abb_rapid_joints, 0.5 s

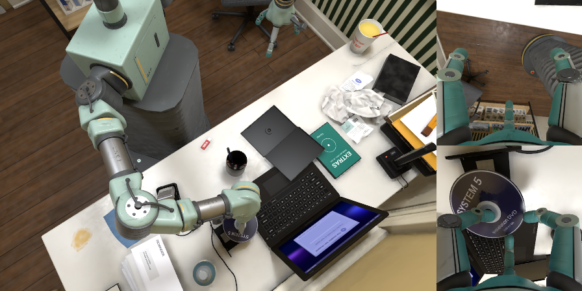R joints 108 50 -126 91 -104 81 87, 527 -364 66, 3 -4 -100, -28 96 -5, 52, tips 0 -35 137, 29 17 136, -29 17 136. L joints 105 48 -86 106 -121 126 -75, 464 245 233, 0 0 -100, 0 -100 0, 142, tips 0 82 147, 71 -41 147, -71 -41 147. Torso joints 254. Base. Camera 490 -482 1065, -10 31 -95, 95 30 -1
T_ROB_R: MoveAbsJ [108.4,50.0,-126.2,91.4,-104.2,80.6,87.0], vmax, fine, tool0;
T_ROB_R: g_MoveTo 51.6;
T_ROB_R: Set_thumb [0.0,-34.6,136.6];
T_ROB_R: Set_index [28.7,17.1,135.6];
T_ROB_R: Set_middle [-28.8,16.7,136.1];
T_ROB_L: MoveAbsJ [105.0,47.6,-86.3,106.0,-120.7,126.2,-74.5], vmax, fine, tool0;
T_ROB_L: g_MoveTo 142.1;
T_ROB_L: Set_thumb [0.0,82.0,146.6];
T_ROB_L: Set_index [71.1,-41.1,146.5];
T_ROB_L: Set_middle [-71.1,-41.1,146.5];
Set_torso [254.0];
Set_base [0.0,0.0,0.0];

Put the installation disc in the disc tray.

T_ROB_R: MoveAbsJ [108.2,55.1,-124.9,97.9,-109.6,82.2,84.3], vmax, fine, tool0;
T_ROB_R: g_MoveTo 36.8;
T_ROB_R: Set_thumb [0.0,-30.4,134.9];
T_ROB_R: Set_index [23.9,14.1,133.6];
T_ROB_R: Set_middle [-24.0,13.6,134.1];
T_ROB_L: MoveAbsJ [105.1,47.6,-86.4,105.9,-120.7,126.2,-74.6], vmax, fine, tool0;
